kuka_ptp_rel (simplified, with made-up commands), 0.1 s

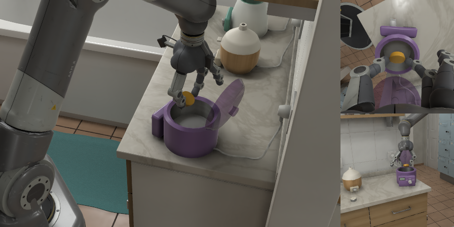R joints -21 27 0 98 -17 64 -18, 579 199 156, 0 0 -100, 93 37 0, 40, tips 0 -33 176, 30 108 170, 0 30 178, -30 108 170. Torso joints 774. Camera -23 -692 1014, 40 65 -65, 86 -51 2

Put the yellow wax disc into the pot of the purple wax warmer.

PTP_REL {A1 0.43, A2 0.68, A3 -0.02, A4 0.38, A5 0.43, A6 -1.27, A7 -0.07}
GRIP(24.2)
